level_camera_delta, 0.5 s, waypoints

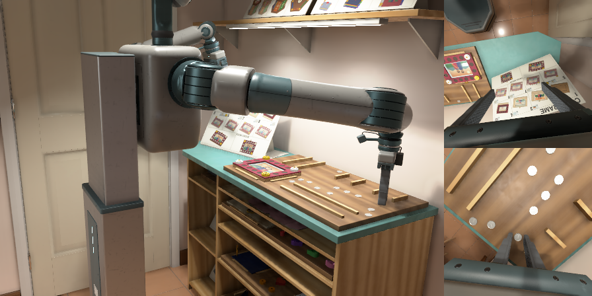R 527 493 1281, 0 100 0, 43 0 90, 30. L 3 210 1917, 26 95 14, -49 0 87, 128. Base. Camera 524, 0 25 97, 100 -2 0

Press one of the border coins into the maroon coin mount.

R500503500500500500497 L499500501 B500500500
